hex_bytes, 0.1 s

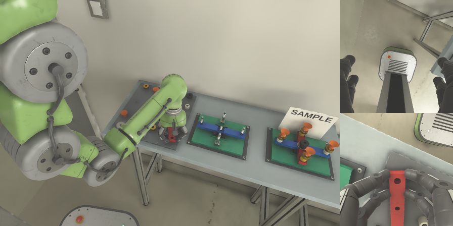R 12 695 510, 0 100 0, -100 0 -10, 19, tips 18 -15 145, 18 20 145, -18 19 145, -18 -16 145. L -432 552 646, 0 100 0, 100 0 2, 126, tips 18 74 147, 18 -74 147, -18 -74 147, -18 74 147. Base. Camera 721, 0 74 67, 100 0 0

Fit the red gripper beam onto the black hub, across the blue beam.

8037F67DA800800800F74800800800800800800800800800800800800800800800800800800000800800800800800800800800800800800800800800800
